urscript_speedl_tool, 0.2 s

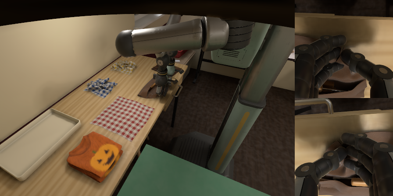R 144 638 927, 0 100 1, -43 0 -90, 0, tips 0 -4 142, 23 5 145, 0 11 147, -23 5 145. L 87 639 808, 0 100 0, -48 0 -88, 0, tips 0 5 142, 23 -6 144, 0 -12 147, -23 -6 145. Base. Camera 1446, 0 64 77, 100 -1 0

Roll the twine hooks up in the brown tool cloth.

speedl(in_tool([-0.022, 0.003, -0.048, -0.01, 0.20, -0.39]), a=5) # right
rq_move(255) # right
set_thumb([0.000, 0.000, 0.000]) # right
set_index([0.000, 0.000, 0.000]) # right
set_middle([0.000, 0.000, 0.000]) # right
set_ring([0.000, 0.000, 0.000]) # right
speedl(in_tool([-0.023, 0.001, -0.051, 0.04, 0.15, 0.39]), a=5) # left
rq_move(254) # left
set_thumb([0.000, 0.000, 0.000]) # left
set_index([0.000, 0.000, 0.000]) # left
set_middle([0.000, 0.004, 0.005]) # left
set_ring([0.000, 0.000, 0.000]) # left
set_base([0.000, 0.000, 0.00])
